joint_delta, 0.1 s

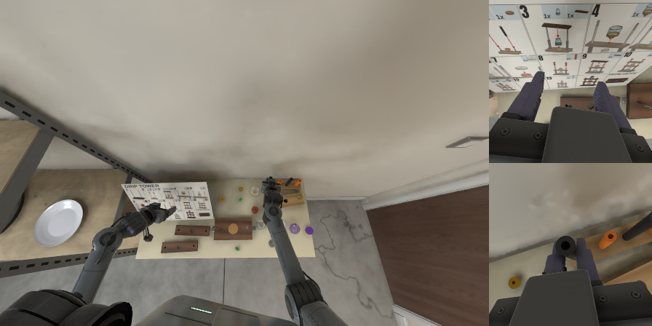R joints 1 -7 -21 69 20 -30 0, 529 -76 144, 67 3 -74, 5 -100 0, 19. L joints -43 22 23 116 -41 -42 41, 267 411 224, 42 0 -91, 0 -100 0, 71. Torso joints 688. Base. Head 11 66. Camera 219 11 1038, 40 8 -91, 19 -98 0

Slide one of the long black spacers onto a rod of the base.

R437522466628486442459481 L500500500500501500499500 B500500500 E499500
